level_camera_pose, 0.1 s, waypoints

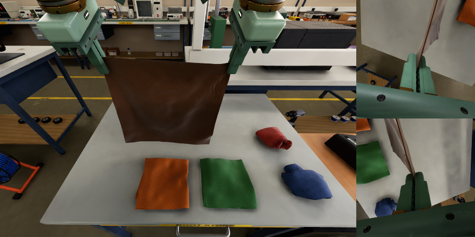R 126 128 312, 0 95 31, 0 -31 95, 2. L -175 129 314, 0 95 32, 0 32 -95, 2. Base. Head 0 43. Camera 1268, 0 68 73, 100 0 0
R532532328500595531500469595002 L456532329500595532500532405002 B500500500 E500500

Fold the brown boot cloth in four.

R532532328500595530501470595000 L456532329500595532500532405000
